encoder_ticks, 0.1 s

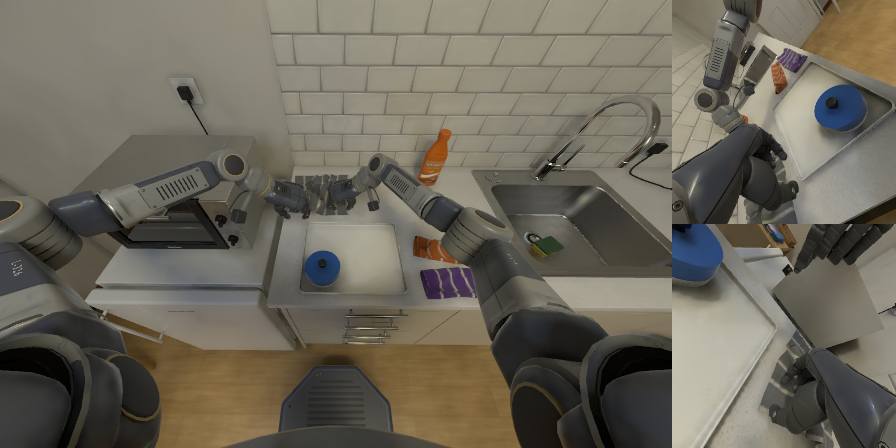R joints 7 68 -73 31 99 -57 -85, 659 -20 940, 24 0 -97, 1 100 0, 19, tips 15 23 124, 15 71 125, 7 43 74, -10 40 66, -22 39 60. L joints 44 86 -98 83 113 -51 -67, 536 118 1038, 24 0 -97, 1 100 1, 19, tips 15 -23 124, 15 -71 125, 7 -43 75, -10 -40 66, -21 -39 60. Torso joints 686. Base. Head 0 52. Camera 111 1 1540, 62 0 -79, 0 -100 0
2133,2825,1222,2405,3169,1399,1085,19,15,23,124,15,71,125,7,43,74,-10,40,66,-22,39,60,2551,3028,933,2994,3337,1470,1283,19,15,-23,124,15,-71,125,7,-43,75,-10,-40,66,-21,-39,60,686,0,0,2048,2047,2634

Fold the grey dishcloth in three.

2135,2825,1221,2408,3168,1399,1087,20,15,22,125,15,71,125,7,43,75,-9,40,66,-21,39,60,2551,3027,933,2993,3337,1470,1283,19,15,-23,124,15,-71,125,7,-43,75,-10,-40,66,-21,-39,60,686,0,0,2048,2047,2634
